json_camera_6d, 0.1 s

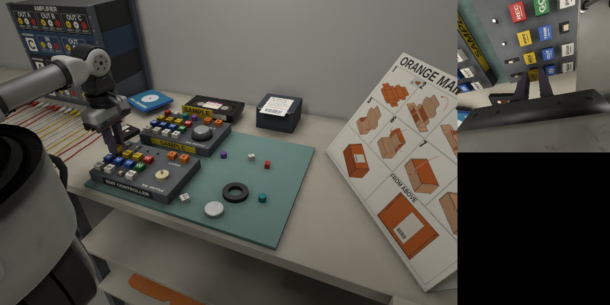R -293 -17 785, 4 82 57, -42 53 -74, 19. Base. Camera 470, -4 -82 -57
{"arm": {"position": [-0.293, -0.017, 0.785], "rotation": [0.909, 0.207, -0.363, -0.416, 0.533, -0.737], "gripper": 0.019}, "base": [0.000, 0.000, 0.000]}

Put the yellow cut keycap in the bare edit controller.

{"arm": {"position": [-0.292, -0.009, 0.791], "rotation": [0.909, 0.207, -0.363, -0.416, 0.533, -0.737], "gripper": 0.000}, "base": [0.000, 0.000, 0.000]}
